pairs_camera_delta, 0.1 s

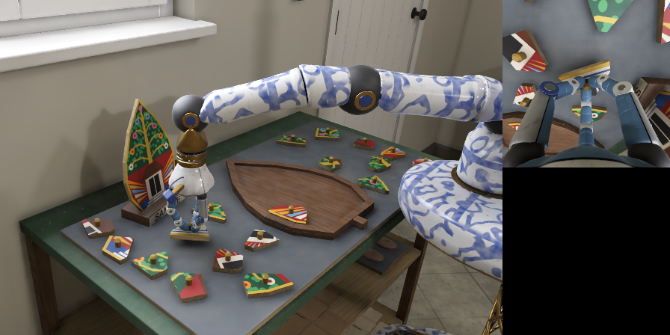R -127 121 1058, -5 89 45, -63 -38 68, 7, tips 0 -11 146, 11 6 146, -10 6 147. Base. Camera 653, 6 -89 -45

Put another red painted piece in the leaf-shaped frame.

position x=+1 y=-14 z=-7 rotation rx=+0.0 ry=+0.0 rz=-0.1 grip=-7 thumb thumb_x=+0 thumb_y=+8 thumb_z=-4 index index_x=-10 index_y=-6 index_z=-6 middle middle_x=+10 middle_y=-6 middle_z=-6 | base forward=+0 left=+0 turn_left=+0.0
